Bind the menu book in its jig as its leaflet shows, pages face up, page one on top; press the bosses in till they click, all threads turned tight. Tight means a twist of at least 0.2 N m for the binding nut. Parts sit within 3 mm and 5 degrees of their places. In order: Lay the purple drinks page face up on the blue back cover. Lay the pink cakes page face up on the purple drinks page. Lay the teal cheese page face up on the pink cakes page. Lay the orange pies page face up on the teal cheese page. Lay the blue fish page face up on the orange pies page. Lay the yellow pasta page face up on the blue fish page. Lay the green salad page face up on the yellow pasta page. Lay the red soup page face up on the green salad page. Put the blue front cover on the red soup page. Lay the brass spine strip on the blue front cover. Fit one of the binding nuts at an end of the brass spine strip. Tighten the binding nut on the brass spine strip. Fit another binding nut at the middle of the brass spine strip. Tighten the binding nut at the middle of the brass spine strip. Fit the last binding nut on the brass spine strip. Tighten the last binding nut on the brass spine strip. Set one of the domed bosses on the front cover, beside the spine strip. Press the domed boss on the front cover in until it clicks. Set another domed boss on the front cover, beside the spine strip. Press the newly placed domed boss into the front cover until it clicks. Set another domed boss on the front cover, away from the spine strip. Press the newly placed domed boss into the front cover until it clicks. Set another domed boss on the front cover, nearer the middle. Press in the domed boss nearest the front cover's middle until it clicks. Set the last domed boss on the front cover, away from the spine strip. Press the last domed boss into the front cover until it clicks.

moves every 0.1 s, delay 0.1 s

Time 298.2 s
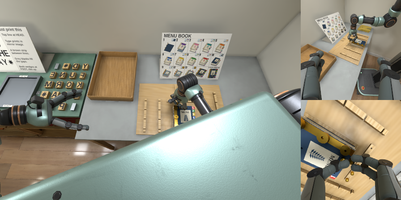C563 R541682330501600501463500593002t500489629i512508631m488507630e574624258 L434614300581550532536500407126t500575645i512426647m488426647e393610207

R506499437500554501500
R506506437499554500500
R505512447499545500500
R504515461500533500500
R502511479500518500500
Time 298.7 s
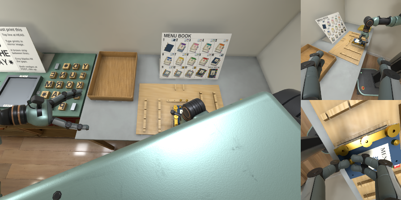C563 R543686302500600500546500589002t500489629i512508631m488507630e576616231 L434614301581550532537500407126t500575645i512426647m488426647e394611208

hold
R501501499
hold
hold
R500500499
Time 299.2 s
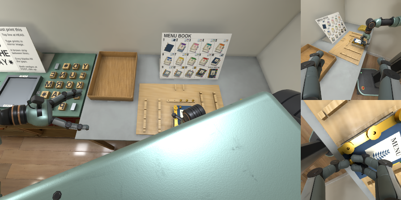C563 R543688300500600500551500586002t500489629i512508631m488507630e575615229 L434614301581550532537500407126t500575645i512426647m488426647e394611207

hold
hold
R500500500
R500501500
R501502500
R501503499
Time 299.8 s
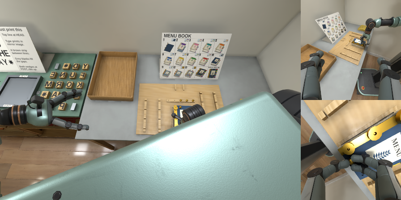C563 R543688300500600500551500586002t500489629i512508631m488507630e575616229 L434614301581550532537500407126t500575645i512426647m488426647e394611207

R501504499501500501500
R501499499500500500500
hold
hold
hold
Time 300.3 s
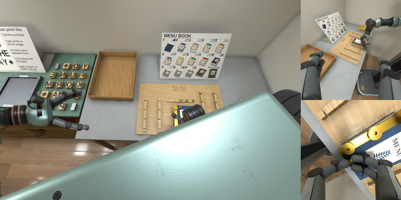C563 R543688300501600500551500586001t500489629i512508631m488507630e575616229 L434614301581550532537500407126t500575645i512426647m488426647e394611207

hold
hold
Rm500497499
R500500500501500501500t500501499i500499499m500501500
Rt500497500i500504499m500505500
Rt500495501i500506500m500508501
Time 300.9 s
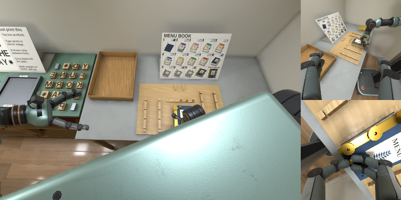C563 R543689300500600500551500586003t500489628i512509630m488507630e575615229 L434614301581550532537500407126t500575645i512426647m488426647e394611207

Ri500507500m500508501
Rm500506501
Rt500499500i500502500m500502500
hold
R501499499
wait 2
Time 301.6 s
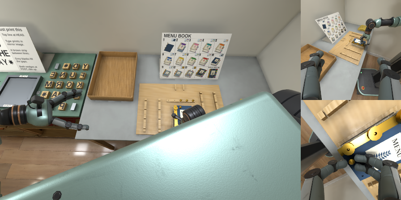C563 R543688300500600501551500586014t500484629i512515630m488515631e575615229 L434614301581550532537500407126t500575645i512426647m488426647e394611207

hold
R500498500i500499500
R500496500
R501494500499500500500
R502494501
R504496506
